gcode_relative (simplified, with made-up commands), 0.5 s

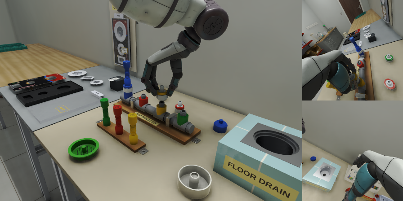R 694 1 355, 0 0 -100, 100 0 0, 119, tips 21 -14 152, 30 130 154, 6 130 155. L 722 461 129, -1 2 -100, 54 -84 -2, 26, tips 21 -34 153, 34 -80 154, 9 -81 154. Base. Camera 311 22 379, 57 69 -43, 77 -64 0

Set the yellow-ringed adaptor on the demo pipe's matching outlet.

T2 G91 G1 X0.6 Y0.3 Z-19.6 A-0.1 B-0.1 C-1.5 S11.2
